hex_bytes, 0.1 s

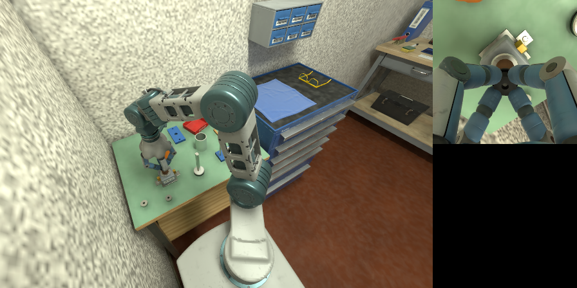R -216 577 409, 0 100 0, 56 0 -83, 18, tips 0 -18 156, 19 0 156, 0 19 157, -19 0 157. Base. Camera 1534, 0 74 67, 100 0 0

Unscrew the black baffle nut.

8008008007F17FE7BBF9E80078085A8C080D88D80D8DA89A72780D899800800800
